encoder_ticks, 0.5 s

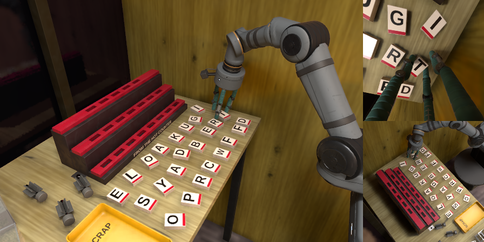R joints -6 35 34 79 -16 64 65, 637 -215 21, 19 -9 -98, 91 -37 21, 43. Torso joints 576. Base. Camera 323 637 571, 41 -72 -55, -87 -50 0
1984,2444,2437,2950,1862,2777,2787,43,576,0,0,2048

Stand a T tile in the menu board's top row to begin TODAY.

1841,2512,2305,3059,1890,2583,2908,42,576,0,0,2048
